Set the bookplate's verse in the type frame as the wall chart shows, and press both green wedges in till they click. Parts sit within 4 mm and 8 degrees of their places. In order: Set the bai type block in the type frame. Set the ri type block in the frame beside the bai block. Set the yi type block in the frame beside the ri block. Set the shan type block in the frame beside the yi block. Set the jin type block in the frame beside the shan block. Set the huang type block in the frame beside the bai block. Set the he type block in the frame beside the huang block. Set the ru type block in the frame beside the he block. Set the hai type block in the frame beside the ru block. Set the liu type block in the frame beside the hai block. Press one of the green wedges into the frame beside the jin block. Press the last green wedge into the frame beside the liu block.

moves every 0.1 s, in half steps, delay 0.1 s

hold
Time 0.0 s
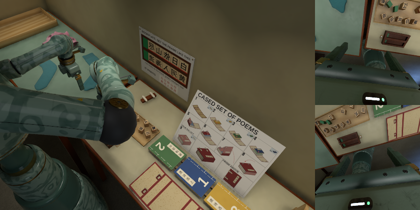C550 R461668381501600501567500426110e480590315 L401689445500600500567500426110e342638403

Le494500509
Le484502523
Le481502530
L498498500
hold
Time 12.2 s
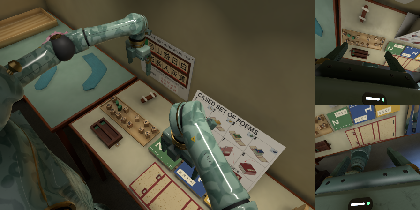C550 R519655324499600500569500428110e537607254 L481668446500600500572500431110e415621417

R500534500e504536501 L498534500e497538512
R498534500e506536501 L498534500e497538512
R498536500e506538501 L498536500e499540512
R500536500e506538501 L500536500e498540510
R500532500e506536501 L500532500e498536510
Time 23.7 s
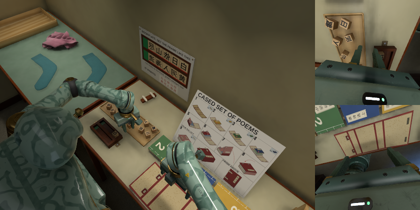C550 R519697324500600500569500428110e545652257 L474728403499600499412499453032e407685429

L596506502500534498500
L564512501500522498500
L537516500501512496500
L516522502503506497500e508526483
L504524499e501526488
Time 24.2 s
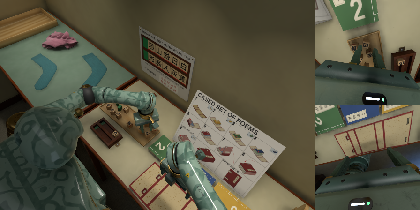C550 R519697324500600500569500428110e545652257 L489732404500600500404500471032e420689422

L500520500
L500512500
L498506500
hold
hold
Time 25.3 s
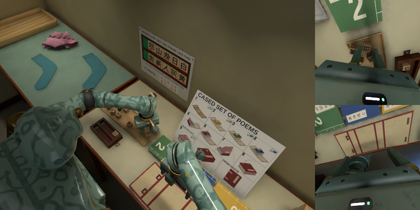C550 R519697324500600500569500428110e545652257 L489738404500600500405500470032e419695420

L500510500
L500504500
hold
hold
L498498500500500500482
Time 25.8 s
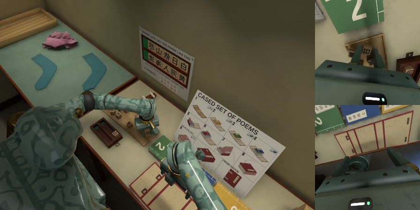C550 R519697324500600500569500428110e545652257 L489741404500600500405500470032e419696420

hold
hold
hold
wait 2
L500488500
L500474500
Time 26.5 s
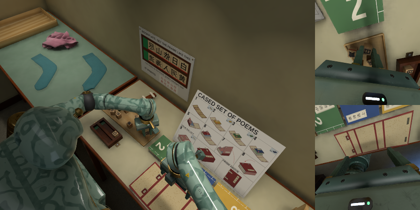C550 R519697324500600500569500428110e545652257 L489740404500600500405500470023e419695420

L498456500
L498446500500502500500
L492448500500512500500
L484456500498524500500
L471468501498546501500e481494512
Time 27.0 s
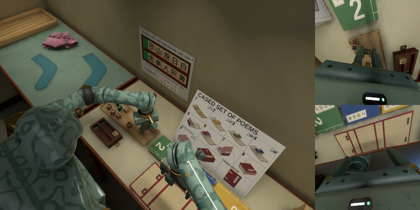C550 R519697324500600500569500428110e545652257 L488728404500600500402501479023e419687424

L460480503500568502500e471508510
L448490502500586500500e458518511
L440494502500596500500e450524511
L436498503500602500500e448518512
L437500506500604502500e445506516
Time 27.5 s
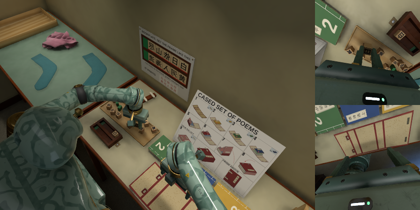C550 R519697324500600500569500428110e545652257 L474725405501600500416500555023e408691427

L437500506500604502500e443500515
L436500503498604501500e441498513
L436500503498604500500e440502509
L437498504498604500500e440500509
L437500504500604500500e439502504
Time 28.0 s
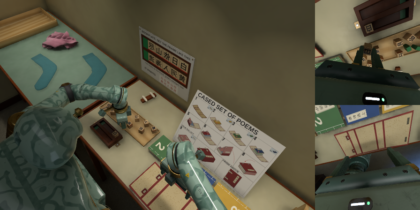C550 R519697324500600500569500428110e545652257 L457725407501600500498500600023e392692430

L437500504500602500500e440500502
L444502503500590502500
L454506502500574502500
L471512501500552502500
L484518500500530500500
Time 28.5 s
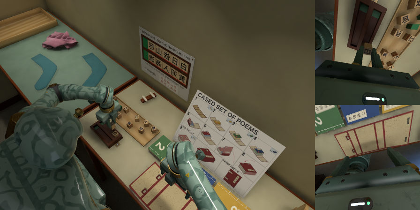C550 R519697324500600500569500428110e545652257 L444726408500600500566500575023e379694429

L492524500500514500500
L496530499
L500524500
L500516500
L500508498
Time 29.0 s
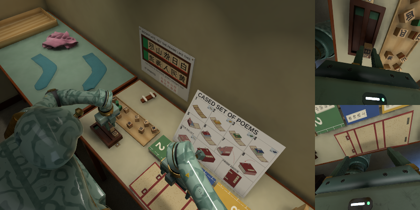C550 R519697324500600500569500428110e545652257 L443733408500600500571500571023e377700426

hold
hold
hold
L501502496
L501508494
L501516494
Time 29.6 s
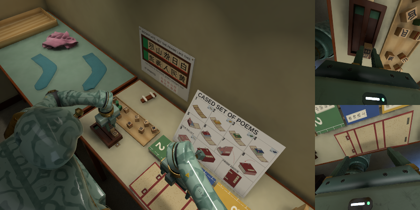C550 R519697324500600500569500428110e545652257 L443734407500600500571500571023e377701426

L501520496
L503518497
L503514495
L503508497
L500506498
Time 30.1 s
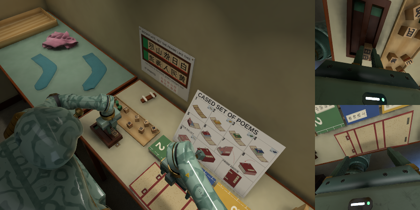C550 R519697324500600500569500428110e545652257 L444738407500600500571500571023e377705424

hold
hold
hold
L500498498500500500510
L500498498500500500506
hold
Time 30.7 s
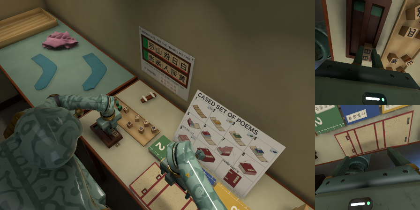C550 R519697324500600500569500428110e545652257 L444739406500600500571500571033e377705424

hold
L500488500
L498466500
L497454505500494500506
L497458512500484500500
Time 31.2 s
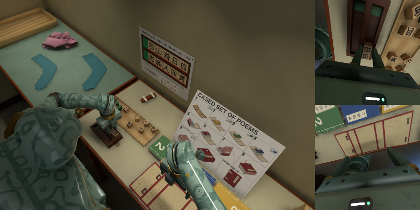C550 R519697324500600500569500428110e545652257 L444734407500600500570500571029e378700427

L495470523500466500500e489474512
L489480538500446500500
L484488552500428500500
L481494561500414500500
L480498567500408500500
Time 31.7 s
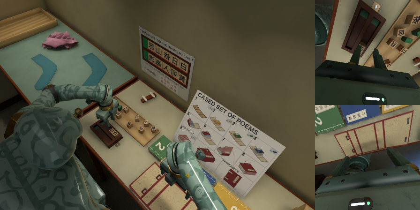C550 R519697324500600500569500428110e545652257 L442728416500600500531500595035e372692429

L480498569502404500500
L480498569502404500500e473478502
L482498570502404500500e477484501
L480500569500404500500
L480500569502404500500
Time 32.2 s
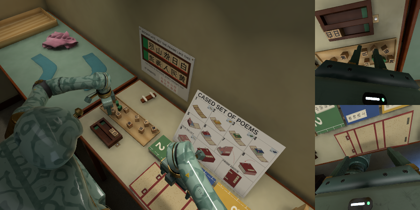C550 R519697324500600500569500428110e545652257 L437728435500600500445500583035e365686430

L481502563502410500500
L485504554502422500500
L488508540502442500500
L492514525500464500500
L495518513500482500500
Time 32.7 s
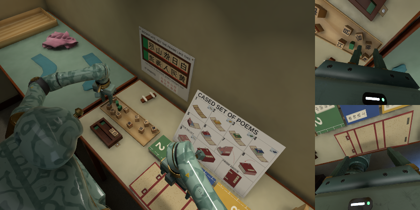C550 R519697324500600500569500428110e545652257 L433729450500600500404500528035e363683430

L497522503
L500522500
L500516500
L500508500
L500502498
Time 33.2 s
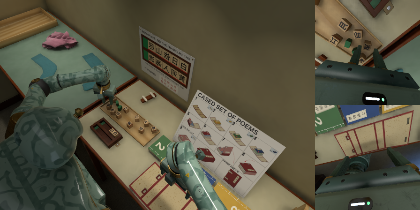C550 R519697324500600500569500428110e545652257 L432735451500600500403500524035e363686430

hold
hold
hold
L500506500
L500516500
L500522498
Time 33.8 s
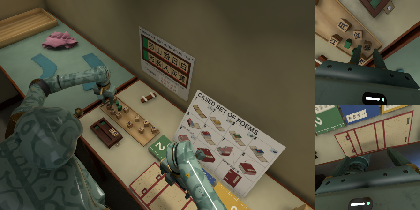C550 R519697324500600500569500428110e545652257 L433736451500600500403500524035e364686429

L500524498
L500518498
L498512500
hold
hold
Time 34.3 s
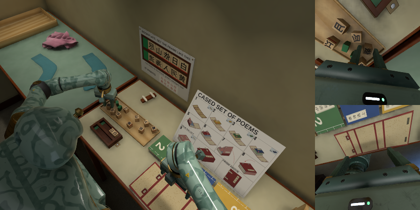C550 R519697324500600500569500428110e545652257 L433741451500600500403500524035e363688429

L500498500
L500498500500500500479
hold
hold
hold
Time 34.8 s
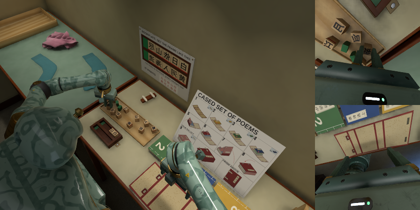C550 R519697324500600500569500428110e545652257 L433741451500600500403500524023e364688429

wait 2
L500488500
L500474500
L500456498
L499446498500502500500
L499448494500510500500
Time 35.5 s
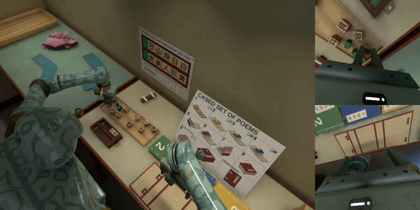C550 R519697324500600500569500428110e545652257 L433733450500600500403500524023e363685430

L501456486500524500500
L505468470500544500500
L508478459500562500500
L508488448498578500500
L509494443498590500500
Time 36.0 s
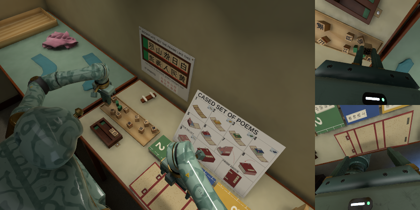C550 R519697324500600500569500428110e545652257 L434725442500600500424500565023e363683431

L510498439498596500500e509522496
L508500438500596500500
L508500438500596500500
L510498439498596500500
L510500439498596500500
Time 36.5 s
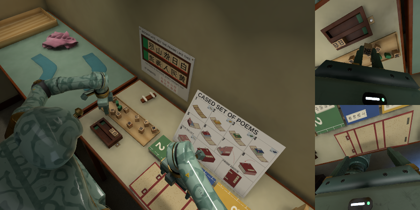C550 R519697324500600500569500428110e545652257 L437725426500600500504500600023e366688430

L510502439498592500500
L508504447500582500500e524528495
L506506456500568500500e520528492
L505512470498546500500
L502518482498528500500
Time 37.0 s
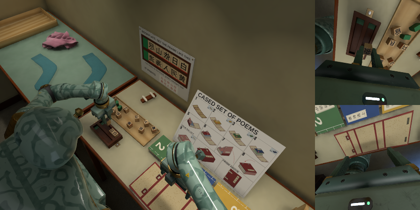C550 R519697324500600500569500428110e545652257 L439726413500600500566500575023e371695428

L500528492500512500500
L499530498
L498524500
L500516500
L500508500
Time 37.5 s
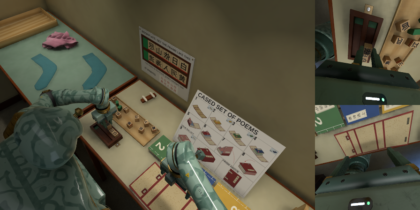C550 R519697324500600500569500428110e545652257 L439733412500600500570500571023e371700425

hold
hold
hold
L500502498500502500500
L503508497
L503516497
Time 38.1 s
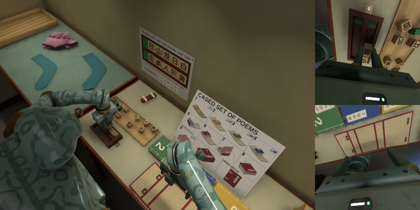C550 R519697324500600500569500428110e545652257 L439734412500600500571500571023e371701424

L503520497
L503518497
L503512495
L503508497
L500506498
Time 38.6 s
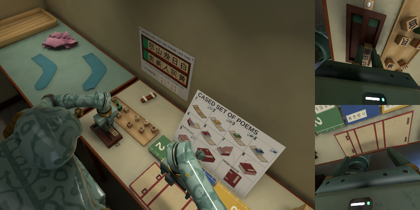C550 R519697324500600500569500428110e545652257 L440739411500600500571500571023e371705423

L500504498
hold
hold
L500500500500500500500
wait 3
L500500500500500500510
